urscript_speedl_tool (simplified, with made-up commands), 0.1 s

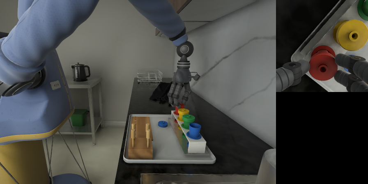R 219 242 694, 0 100 0, -79 0 -62, 40, tips 0 -32 176, 15 30 177, -15 32 178. Base. Camera 1219, 0 26 97, 100 -1 0

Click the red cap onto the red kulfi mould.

speedl(in_tool([0.004, -0.007, 0.027, 0.00, 0.00, 0.00]), a=5)
rq_move(213)
set_thumb([0.000, 0.000, 0.000])
set_index([0.000, 0.000, 0.000])
set_middle([0.000, 0.000, 0.000])
set_base([0.000, 0.000, 0.00])
